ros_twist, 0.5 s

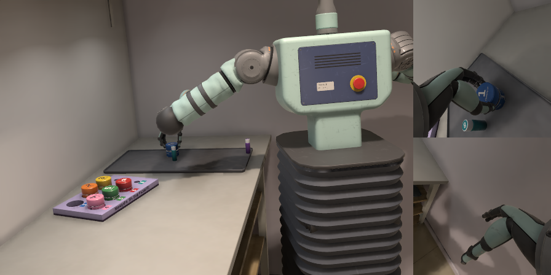R 378 -138 163, 0 0 -100, 100 0 0, 81, tips 13 -10 103, 18 89 104, 3 90 105. L 391 509 50, 0 1 -100, -31 -95 -1, 41, tips 11 -13 104, 21 -67 105, 4 -67 105. Base. Camera -1449 457 544, 97 -4 -25, -7 -99 -8

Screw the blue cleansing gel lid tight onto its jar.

right_twist: {linear: {x: 0.000, y: 0.000, z: 0.000}, angular: {x: 0.00, y: 0.00, z: 0.00}}
right_gripper: {position: 0.081}
right_thumb: {thumb_x: 0.000, thumb_y: 0.000, thumb_z: 0.000}
right_index: {index_x: 0.000, index_y: 0.000, index_z: 0.000}
right_middle: {middle_x: 0.000, middle_y: 0.000, middle_z: 0.000}
left_twist: {linear: {x: -0.001, y: 0.001, z: -0.006}, angular: {x: -0.02, y: 0.01, z: -1.60}}
left_gripper: {position: 0.027}
left_thumb: {thumb_x: 0.000, thumb_y: 0.000, thumb_z: 0.000}
left_index: {index_x: 0.000, index_y: 0.000, index_z: 0.000}
left_middle: {middle_x: 0.002, middle_y: 0.000, middle_z: 0.000}
cmd_vel: {linear: {x: 0.000, y: 0.000}, angular: {z: 0.000}}
